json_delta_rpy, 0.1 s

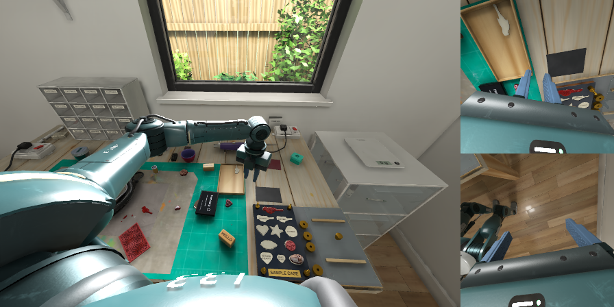R 267 -460 214, -2 0 -100, 31 -95 -1, 110. L 514 166 80, -1 2 -100, -1 -100 -2, 25. Base. Head 28 40. Camera 105 39 547, 68 36 -64, 46 -89 0

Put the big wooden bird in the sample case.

{"left": {"position": {"x": 16.0, "y": 17.7, "z": -0.6}, "rotation": {"roll": 0.1, "pitch": 0.0, "yaw": 5.8}}}
